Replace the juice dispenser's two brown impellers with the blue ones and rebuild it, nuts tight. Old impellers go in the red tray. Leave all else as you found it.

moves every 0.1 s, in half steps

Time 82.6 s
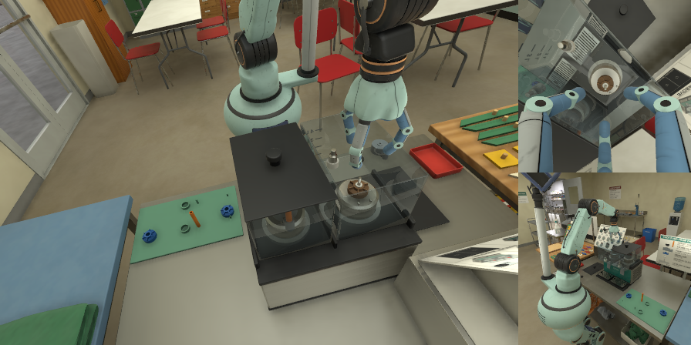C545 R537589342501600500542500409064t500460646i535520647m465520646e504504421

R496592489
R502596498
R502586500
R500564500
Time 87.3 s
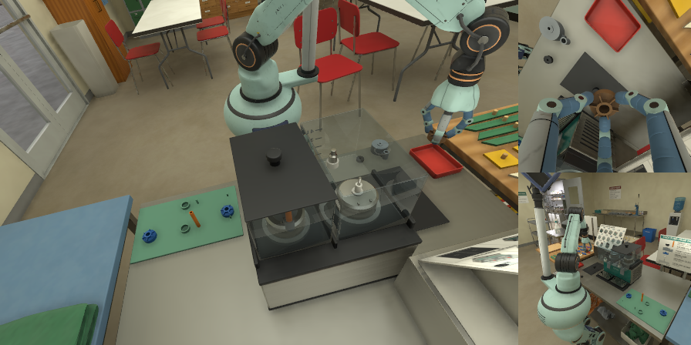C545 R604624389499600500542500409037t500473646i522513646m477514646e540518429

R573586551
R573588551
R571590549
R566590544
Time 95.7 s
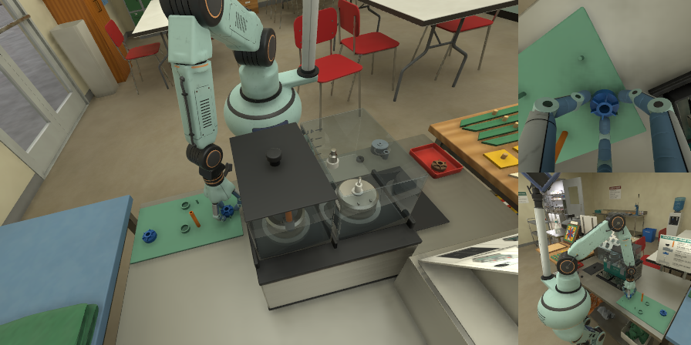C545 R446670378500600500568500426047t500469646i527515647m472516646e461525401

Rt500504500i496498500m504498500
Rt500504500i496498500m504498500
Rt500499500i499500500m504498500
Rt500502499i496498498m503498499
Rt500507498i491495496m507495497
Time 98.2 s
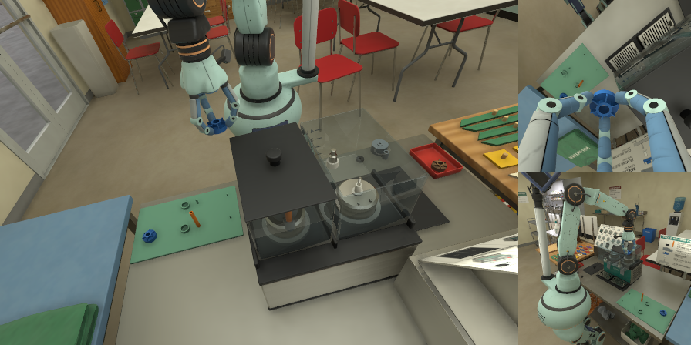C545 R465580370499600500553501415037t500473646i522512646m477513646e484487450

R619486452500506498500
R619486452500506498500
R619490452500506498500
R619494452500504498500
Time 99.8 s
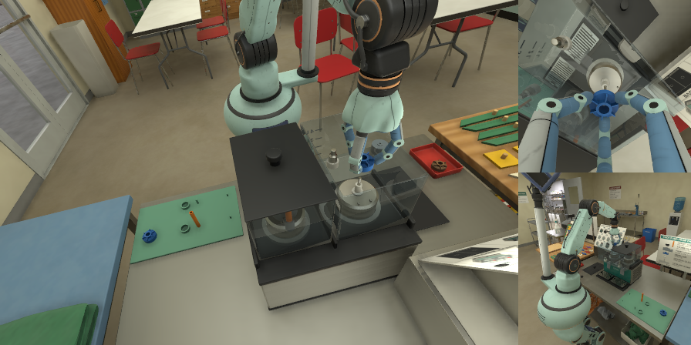C545 R537593342500600500542500409037t500473646i522512646m477513646e505505419

R500502498i493494497
R502518498t500509498i492494497m509495497
R502534500t500510497i491493496m510494496
R502544500t500511496i489493495m511493495
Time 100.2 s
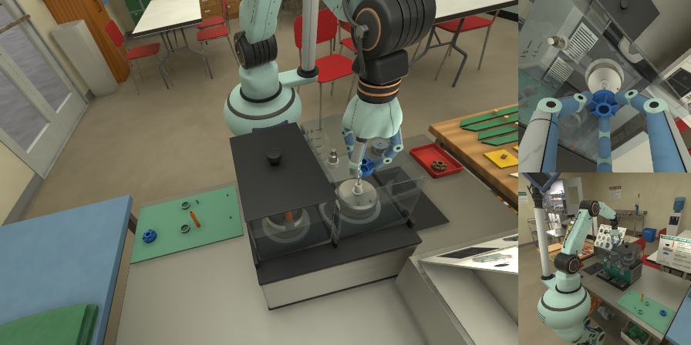C545 R537596342500600500542500409037t500472646i523512646m477513646e505506418

R500546500t500508497i493494497m507494497
R500542500
R500534500
R500520500
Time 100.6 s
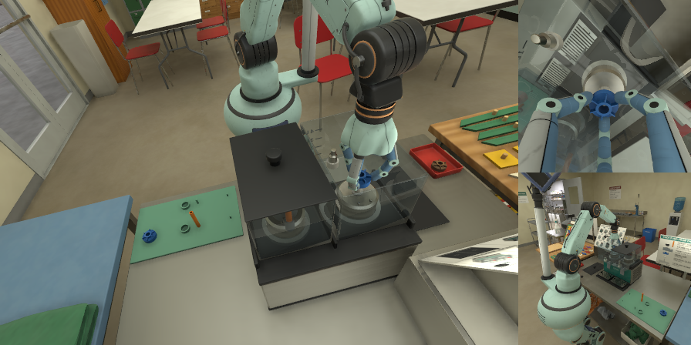C545 R537605342500600500542500409037t500472646i523512646m477513646e506508416

hold
hold
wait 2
R500502502
R500506502
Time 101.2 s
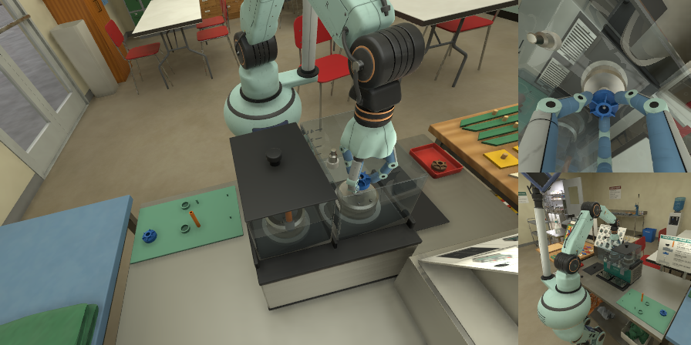C545 R537606342500600500542500409037t500472646i523512646m477513646e506509416

R500508500
R500510500
R500510500
R500510500
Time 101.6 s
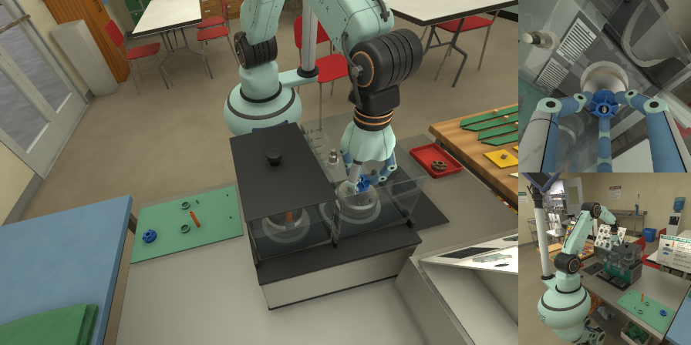C545 R537608342500600500542500409037t500472646i523512646m477513646e506509415

R500510500
R500510500
R500510500
R500510500
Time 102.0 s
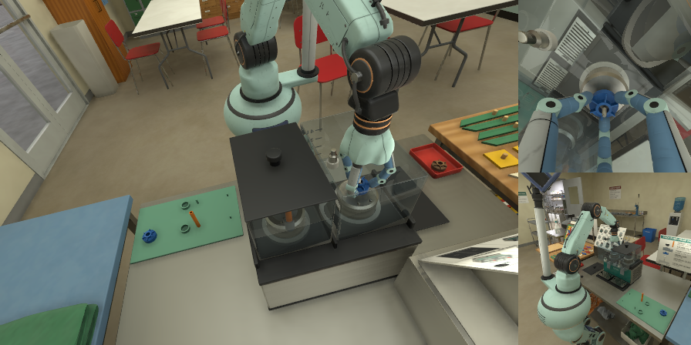C545 R537611342500600500542500409037t500472646i523512646m477513646e507510415

R500510500
R500510500
R500510500
R500510500
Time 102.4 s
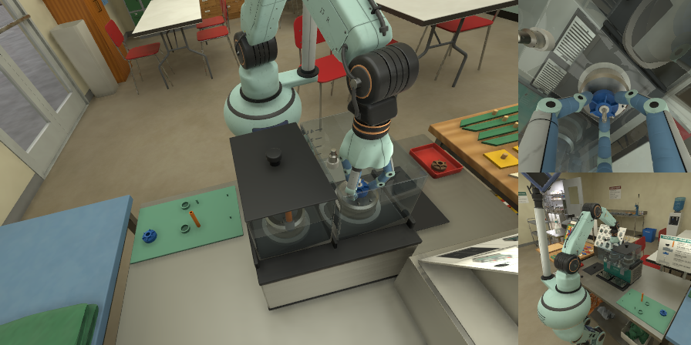C545 R537613342500600500542500409037t500472646i523512646m477513646e507511414

R500510500
R500500500t500509497i492494497m508493497
R500498500i491494497
hold
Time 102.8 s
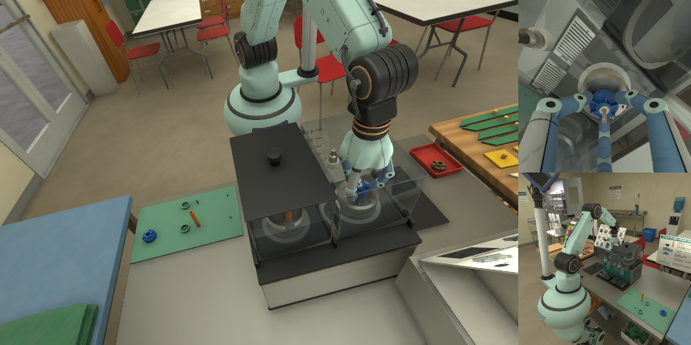C545 R537613342500600500542500409037t500473646i522512646m477513646e507511414

Rm509493496
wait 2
Rt500508497i493495497m508494497
Rt500505498i496496498m505496498
R500502500t500501500i499499500m501499500
Rt500499500i501501500m499501500
Rt500497500i503502500m497502500
R500494500t500493500i507504500m494503500
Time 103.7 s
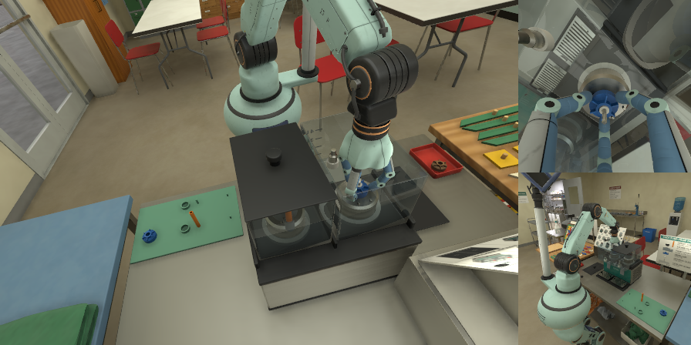C545 R537613342500600500542500409041t500470646i524513647m475514646e507511414

R500472500500500502500t500483500i516509500m485509500
R500444500t500487500i513508500m488507500
R500418500t500493500
R500400502
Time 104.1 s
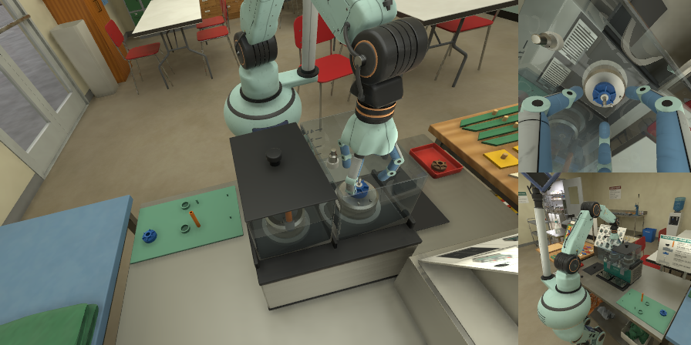C545 R537602342500600500542500409071t500456646i538521647m462521647e506507417

R503400506
R509414515
R522444539
R535472566
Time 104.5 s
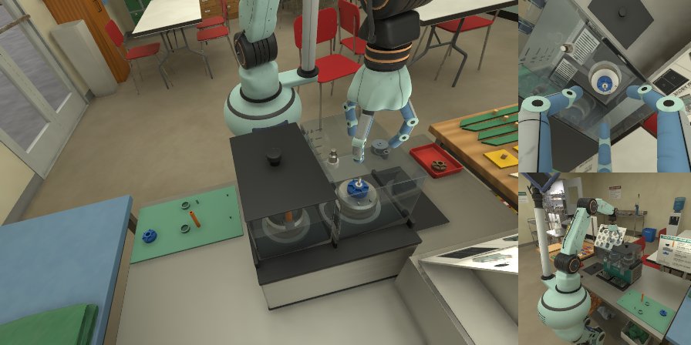C545 R540584346500600500542500409073t500456646i539522647m461522646e504502424

R548490590
R557498605500500500500
R560502611
R558500611
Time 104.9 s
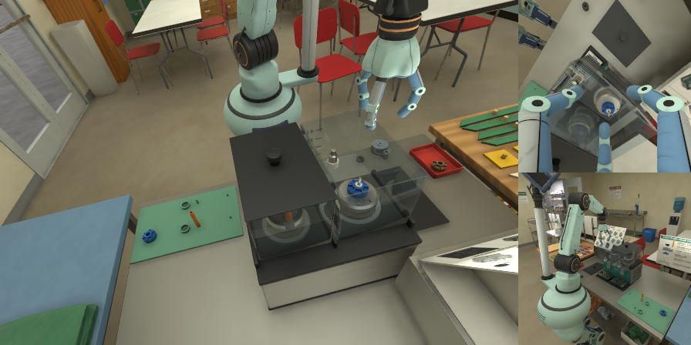C545 R550582365499600499542499409073t500456646i539522647m461522646e504494437

R561500612
R558506609
R551524596
R545548583
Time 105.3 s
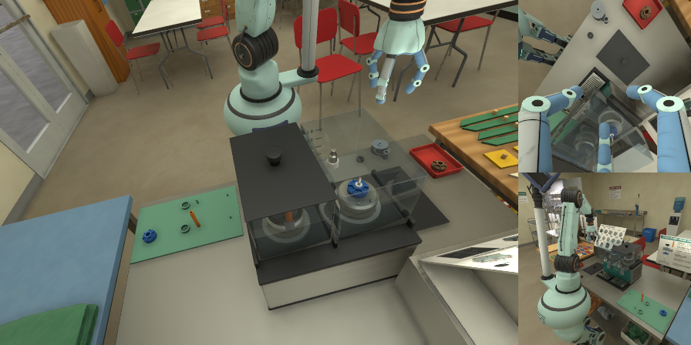C545 R564584391499600499542499409073t500456646i539522647m461522646e504491446

R540576572
R537596564
R537604562
R537606564
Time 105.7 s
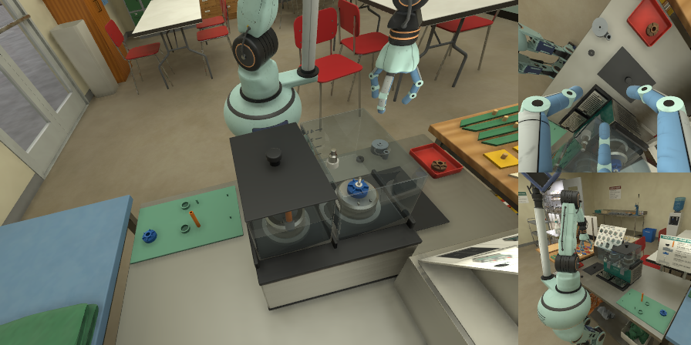C545 R571601405499600499542500409073t500456646i539522647m461522646e511493446

R535604565
R535604565
R535604565
R535606565
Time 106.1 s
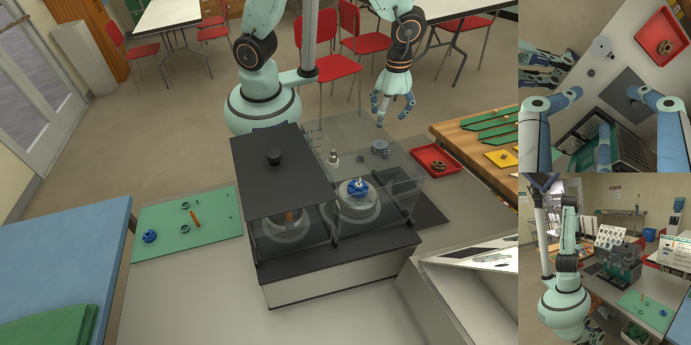C545 R580627421499600500542500409073t500456646i539522647m461522646e526500443

R535604563
R534602561
R531602555
R525596544
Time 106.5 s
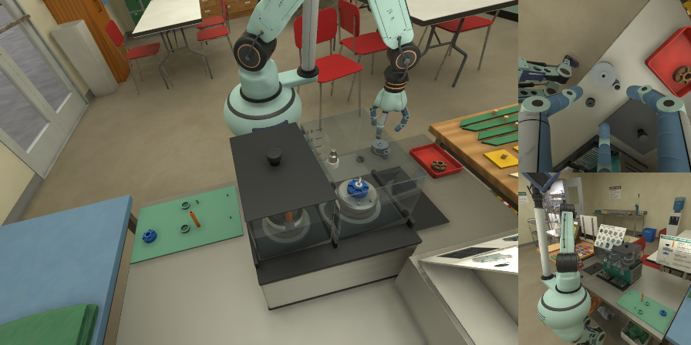C545 R587649434499600500541500409073t500456646i539522647m461522646e543512443

R513576526
R505552507
R500526500
hold
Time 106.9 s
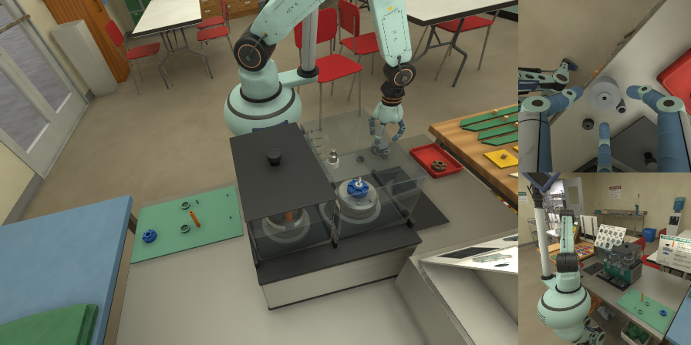C545 R589662438499600500541500409073t500456646i539522647m461522646e551521443

hold
hold
R500516500
R500530500500500498500
